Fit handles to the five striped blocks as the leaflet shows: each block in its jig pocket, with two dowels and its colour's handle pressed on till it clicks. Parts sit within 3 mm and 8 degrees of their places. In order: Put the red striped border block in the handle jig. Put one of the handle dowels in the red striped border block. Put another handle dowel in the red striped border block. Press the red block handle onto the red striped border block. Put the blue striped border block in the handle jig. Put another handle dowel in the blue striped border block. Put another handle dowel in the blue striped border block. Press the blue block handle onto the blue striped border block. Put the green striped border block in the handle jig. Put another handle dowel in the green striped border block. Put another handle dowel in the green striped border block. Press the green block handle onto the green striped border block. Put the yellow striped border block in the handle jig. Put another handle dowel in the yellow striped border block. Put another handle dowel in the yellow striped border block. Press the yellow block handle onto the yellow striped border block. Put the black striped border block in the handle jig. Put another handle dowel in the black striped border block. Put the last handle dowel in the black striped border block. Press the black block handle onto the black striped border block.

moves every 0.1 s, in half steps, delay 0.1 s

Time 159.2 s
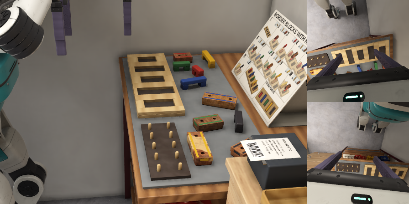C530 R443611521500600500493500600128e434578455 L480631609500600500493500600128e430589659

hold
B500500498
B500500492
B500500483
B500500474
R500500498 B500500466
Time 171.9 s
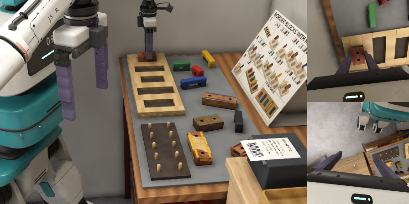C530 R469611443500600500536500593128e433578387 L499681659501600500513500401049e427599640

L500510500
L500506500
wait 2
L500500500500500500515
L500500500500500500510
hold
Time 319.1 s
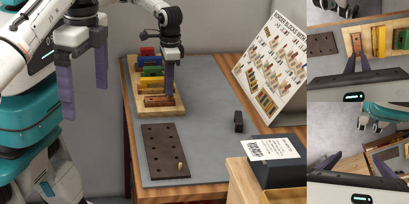C530 R469611443500600500536500593128e433579387 L517674569501600500487500599019e476602632

L506500433500500502507e562492460
L507500405e580488441
L507500389e588490424
L508500383e586494415
L510500382e577492406
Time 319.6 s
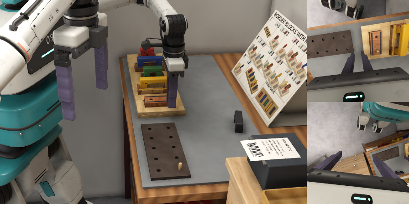C530 R469612443500600500536500593128e433578387 L519673545500600501487499599026e494600618

L510500382
L509500380
L509498380
L507500381
L507500381
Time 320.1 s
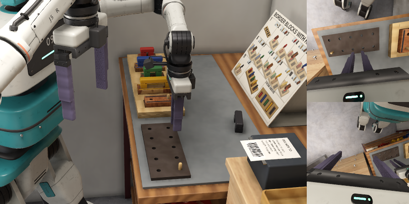C530 R469611443500600500536500593128e433579387 L521673512500600501487499599026e512599589

L509506388
L508516401
L507522422e502510427
L506522449e499508455
L506518474e499506478
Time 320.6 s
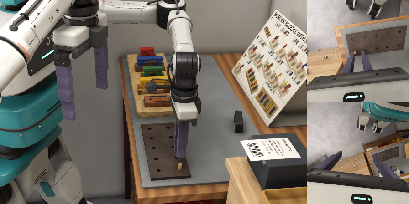C530 R469611443500600500536500593128e433579387 L523677485499600501487499599026e517601561

hold
L501502498
L500500500
hold
hold
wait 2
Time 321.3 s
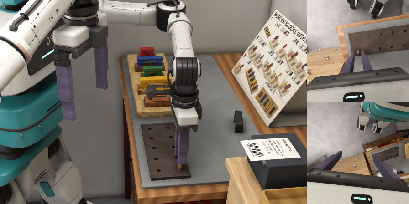C530 R469611443500600500536500593128e433579387 L523678483500600500487500599026e516602557

L500512500
L500524500
L500530502
L500526502500500500474
L500516500
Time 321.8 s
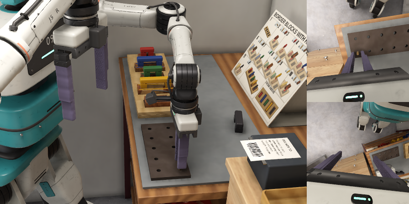C530 R469611443500600500536500593128e433579387 L523683483500600500487500599026e516604557

L500508498
hold
hold
L500500500
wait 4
L500486500
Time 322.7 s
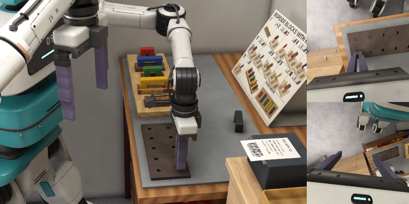C530 R469611443500600500536500593128e433579387 L523685483500600500487500599008e516606557

L499466502
L496442516
L494428533
L487432561
L477450590
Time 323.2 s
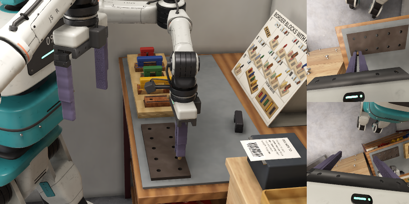C530 R469611443500600500536500593128e433579387 L522673487500600500487500599008e517600562

L472472610
L470492619
L469500623
L470502625e452498619
L470502625
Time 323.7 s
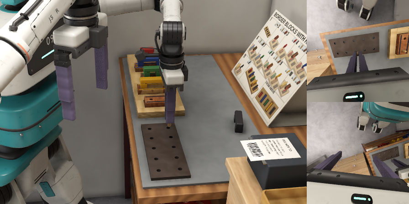C530 R469611443500600500536500593128e433579387 L515666516501600499487501599008e511597592

L468502626
L470502625
L469502623
L471504615
L476506601
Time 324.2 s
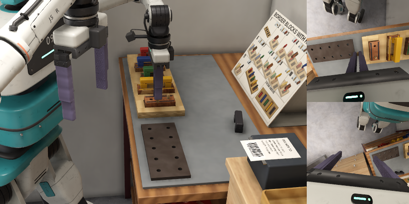C530 R469611443500600500536500593128e433579387 L508666547500600499487501599008e488599623

L481514573
L488518544
L495512522
L500504506
hold
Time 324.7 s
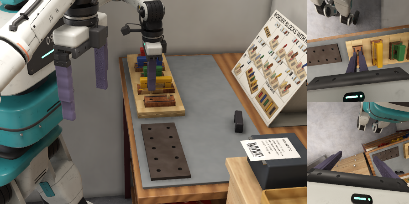C530 R469611443500600500536500593128e433579387 L502669567500600500487500599008e469602635

hold
hold
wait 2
L500514500
L500526502
L500528502500502498500
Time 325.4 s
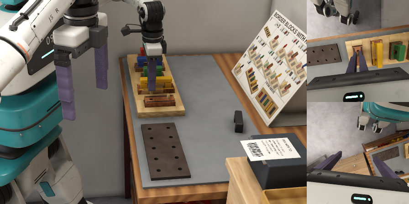C530 R469611443500600500536500593128e433579387 L502670567500600500487500599008e470602635

L500524500
L500520498
L500518500
L500516500
L500512500
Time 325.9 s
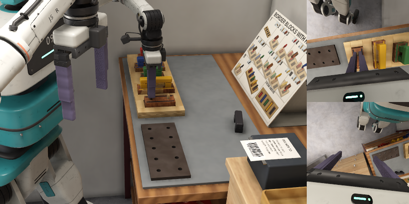C530 R469611443500600500536500593128e433579387 L502677567500600500488500599008e470603635

L500506500
L500502500
hold
hold
L500502500500500500515
L500502500500500500510
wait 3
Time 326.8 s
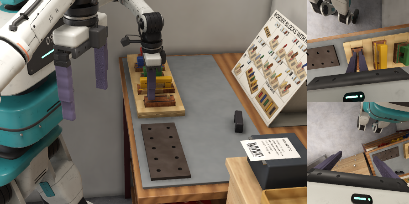C530 R469611443500600500536500593128e433579387 L502679567501600500488500599008e470603635

hold
L500492500
L500480500
L502470500500498500500
L506468499500496500500
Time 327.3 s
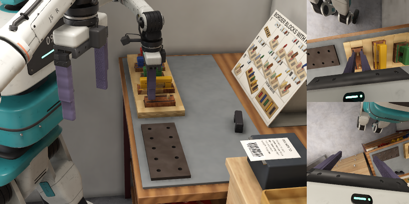C530 R469611443500600500536500593128e433579387 L502677567501600500488500599018e469602635

L519476493500490502500
L542490485500478502500
L570498476500464500519
L593500468500450500500
Re500502500 L606500463500442500500e578488448
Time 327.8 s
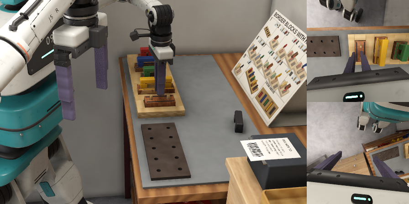C530 R469611443500600500536500593128e433579387 L509672565500600500475500597018e477602631

L614500461500440498500
L618498462500438498500
L616500461500438498500
L616500461500438498500
L616500461500438498500
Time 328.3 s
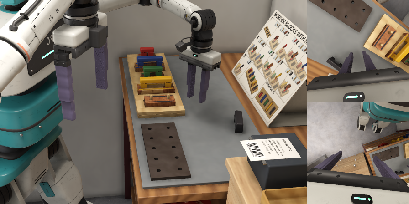C530 R469611443500600500536500593128e433579387 L539672555499600500427499568037e498600613

L611506464499442496500
L601516466501448496500e546502412
L580522474501458496500
L554522484501472496500
L529518493500486498500
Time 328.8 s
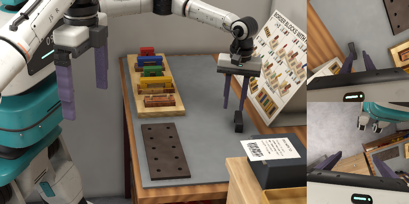C530 R469611443500600500536500593128e433579387 L570674544499600500402499518037e512601590

L512510499500496498500
hold
hold
L500500500
hold
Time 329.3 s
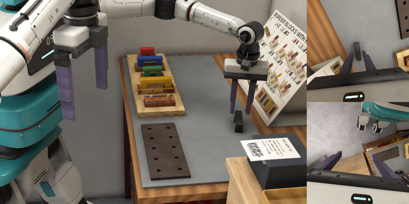C530 R469611443500600500536500593128e433579387 L574677543500600500401500512037e513602586

hold
hold
L500516498
L501532498
L501538498
L500532500500498498476
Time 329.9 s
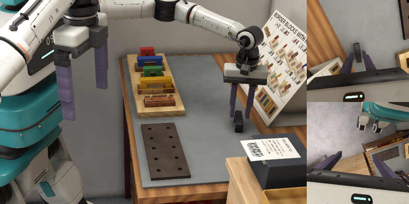C530 R469611443500600500536500593128e433579387 L574681543500600500401500512037e513604586

L500522500
L500512500
hold
hold
hold
L487488505500508500500
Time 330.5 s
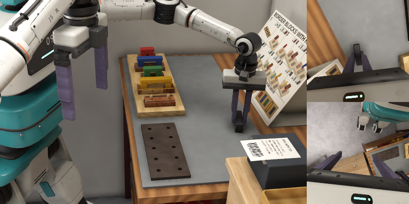C530 R469611443500600500536500593128e433579387 L574685543501600500401501511023e513606586

L470470512500518500500
L446444524500534500500
L420426533500548502500
L401428539500558502500
L389440544501564504500
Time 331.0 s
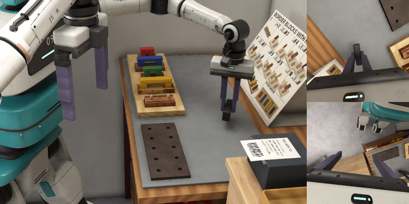C530 R469611443500600500536500593128e433579387 L562675547502600500406502535023e508601600

L386464545501568504500
L384486546501568504500
L384496546501568504500
L386500545501568504500
L395504543501562504500
